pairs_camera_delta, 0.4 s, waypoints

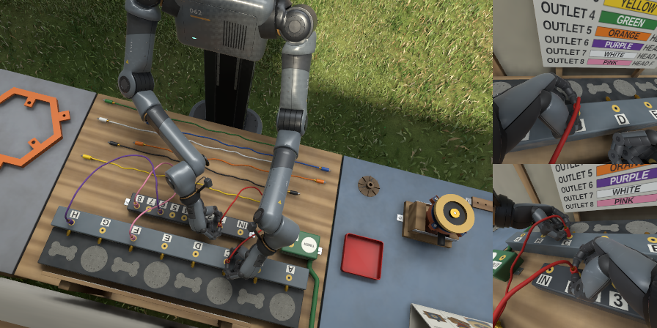R -85 202 1197, 65 34 68, -21 94 -26, 1, tips 17 33 107, 25 57 109, 6 45 64, -14 43 56. L -57 304 1135, -72 10 69, 12 -95 27, 2, tips 16 -32 108, 25 -56 109, 6 -45 63, -14 -43 56. Base. Camera 1236, 9 -37 -92

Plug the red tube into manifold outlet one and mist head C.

R: position x=-4 y=+7 z=+15 rotation rx=+0.8 ry=-1.9 rz=+1.3 grip=-1 thumb thumb_x=+4 thumb_y=+18 thumb_z=-8 index index_x=-1 index_y=-18 index_z=-12 middle middle_x=+0 middle_y=+0 middle_z=+0 ring ring_x=+0 ring_y=+0 ring_z=+0 | L: position x=-2 y=+6 z=+15 rotation rx=+1.0 ry=+0.3 rz=+0.0 grip=-2 thumb thumb_x=+4 thumb_y=-20 thumb_z=-10 index index_x=-1 index_y=+17 index_z=-12 middle middle_x=+0 middle_y=+0 middle_z=+0 ring ring_x=+0 ring_y=+0 ring_z=+0 | base forward=+0 left=+0 turn_left=+0.0
